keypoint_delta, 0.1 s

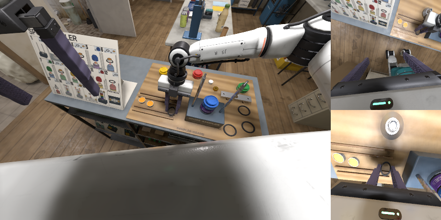R 32 462 267, -5 98 -18, 96 0 -28, 37. L -220 180 144, 0 100 0, 99 0 17, 128. Base. Head -6 60. Camera 487, 0 87 50, 100 0 0

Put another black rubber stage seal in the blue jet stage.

R500500500506500498494500502 B500500500
